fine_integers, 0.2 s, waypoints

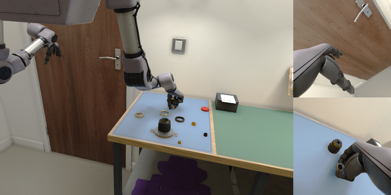R 516 -375 15, 0 0 -100, 86 -50 0, 23, tips 14 22 124, 22 60 125, 5 60 126, -11 40 66, -27 38 59. L 419 353 252, 17 30 -94, -98 -2 -18, 96, tips 15 12 123, 26 -105 124, 5 -106 125, -16 -106 122, -40 -102 103. Base. Camera -592 -474 544, 89 21 -40, 25 -97 5
51624,-37453,1545,-27211,-15660,-24,2254,1450,2214,12414,2156,5969,12538,500,5966,12587,-1129,3989,6563,-2709,3781,5930,41891,35328,25194,-20257,19347,1233,9600,1502,1199,12308,2592,-10542,12444,500,-10619,12530,-1612,-10635,12168,-3972,-10202,10319,0,0,0

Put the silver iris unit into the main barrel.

51624,-37453,1845,-27217,-15710,27,666,1556,3063,12274,2156,5672,12440,500,5864,12440,-1134,4038,6467,-2717,3794,5918,41912,35328,25240,-20257,19347,1233,9600,1499,1198,12309,2592,-10542,12444,500,-10619,12530,-1612,-10635,12168,-3972,-10202,10319,-7,-55,0
